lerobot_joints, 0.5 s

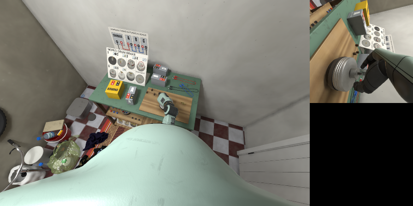R joints 12 -4 104 26 -49 -88, 615 -60 119, 57 -40 -72, 61 79 4, 34, tips 19 20 148, 20 93 150, 8 53 89, -13 49 79. Torso joints 761. Camera 97 5 928, 51 3 -86, 7 -100 0
{"j1.pos": 12.4, "j2.pos": -4.4, "j3.pos": 104.5, "j4.pos": 26.1, "j5.pos": -48.8, "j6.pos": -87.7, "grip.pos": 30, "thumb_x.pos": 19.3, "thumb_y.pos": 19.6, "thumb_z.pos": 148.5, "index_x.pos": 19.5, "index_y.pos": 92.8, "index_z.pos": 150.0, "middle_x.pos": 8.3, "middle_y.pos": 52.8, "middle_z.pos": 89.0, "ring_x.pos": -13.3, "ring_y.pos": 48.6, "ring_z.pos": 79.5, "t1.pos": 760.8}

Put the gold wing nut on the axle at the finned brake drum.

{"j1.pos": 12.7, "j2.pos": 2.4, "j3.pos": 104.8, "j4.pos": 7.7, "j5.pos": -59.4, "j6.pos": -53.1, "grip.pos": 21, "thumb_x.pos": 19.4, "thumb_y.pos": 26.5, "thumb_z.pos": 148.5, "index_x.pos": 19.6, "index_y.pos": 83.9, "index_z.pos": 150.0, "middle_x.pos": 8.3, "middle_y.pos": 52.7, "middle_z.pos": 88.6, "ring_x.pos": -13.3, "ring_y.pos": 48.6, "ring_z.pos": 79.6, "t1.pos": 760.8}
